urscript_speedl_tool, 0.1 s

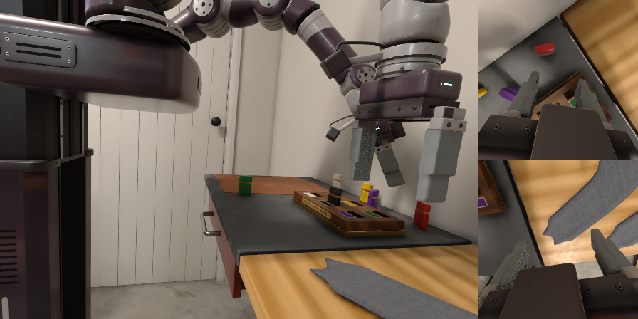R 191 47 294, 0 100 0, 23 0 -97, 94. L 336 75 502, 35 91 -23, -54 -1 -84, 56. Base. Camera 978, 1 12 99, 100 -7 0

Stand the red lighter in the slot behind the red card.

speedl(in_tool([0.000, 0.000, 0.000, 0.00, 0.00, 0.00]), a=5) # right
rq_move(0) # right
speedl(in_tool([0.080, -0.021, 0.045, 0.35, 0.06, -0.52]), a=5) # left
rq_move(103) # left
set_base([0.000, 0.000, 0.00])
